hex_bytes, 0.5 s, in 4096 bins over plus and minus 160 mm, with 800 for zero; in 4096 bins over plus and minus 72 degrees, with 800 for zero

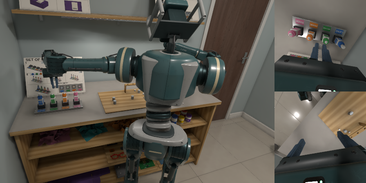R 229 407 1161, 0 100 0, -99 0 17, 110. L -506 500 1003, 1 100 0, -93 1 -37, 13. Base. Camera 663, 3 44 90, 100 -8 0

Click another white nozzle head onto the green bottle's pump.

80080080080080080000080290992E800800800FFF800800800
